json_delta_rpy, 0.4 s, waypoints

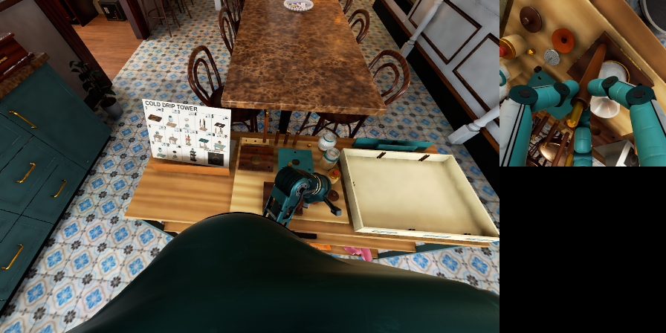R 313 -270 207, 19 -21 -96, 10 98 -19, 14, tips 0 -14 150, 13 8 151, -14 8 151. Base. Head -11 59. Camera 97 -13 824, 51 -10 -85, -19 -98 0

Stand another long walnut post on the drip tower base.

{"arm": {"position": {"x": -0.1, "y": 0.1, "z": -1.1}, "grip": 0.10, "thumb": {"thumb_x": 0.0, "thumb_y": -1.1, "thumb_z": 0.1}, "index": {"index_x": 1.1, "index_y": 0.0, "index_z": 0.0}, "middle": {"middle_x": -1.4, "middle_y": 0.2, "middle_z": 0.2}}, "base": {"forward": 0.1, "left": 0.0, "turn_left": 0.0}}
